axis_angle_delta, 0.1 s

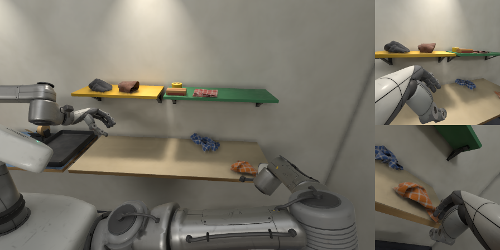R 536 -682 10, 38 -16 -91, 84 -34 42, 30, tips 15 28 134, 25 73 135, 6 76 135, -11 73 132. L 523 5 260, 18 -64 -74, -97 1 -24, 50, tips 13 -18 134, 25 -83 136, 6 -84 135, -11 -84 132. Base. Camera -193 -364 622, 91 4 -42, 5 -100 2

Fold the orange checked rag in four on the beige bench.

right position: 0.8 -0.5 -0.1; rotation: -0.49 -0.87 0.00 2.0; gripper: 3.2; thumb: 0.0 -0.1 0.0; index: 0.0 0.1 0.0; middle: 0.0 -0.1 0.0; ring: 0.0 0.2 -0.1
left position: 0.0 0.0 0.0; thumb: 0.0 0.0 0.1; ring: 0.0 0.0 0.0
base: 0.0 0.0 0.0
